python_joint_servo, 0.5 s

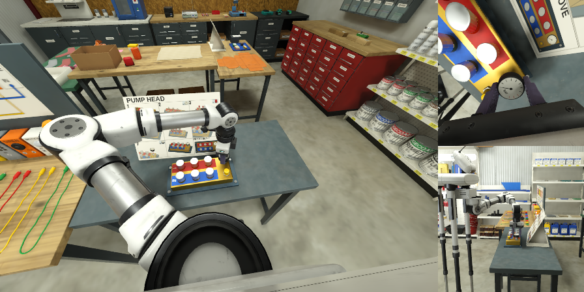R joints -52 103 94 127 82 79 35, 620 -78 91, 1 0 -100, 95 -32 1, 48. Torso joints 669. Base. Head -7 50. Camera 247 -9 606, 64 -8 -76, -12 -99 0
arm.servo_j([-0.899, 1.802, 1.643, 2.209, 1.432, 1.372, 0.612])
arm.gripper.move(0.048)
torso.move(0.669)
base.move(0.000, 0.000, 0.000)
head.move(-0.123, 0.866)

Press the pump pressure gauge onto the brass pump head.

arm.servo_j([-0.893, 1.790, 1.668, 2.206, 1.454, 1.360, 0.609])
arm.gripper.move(0.038)
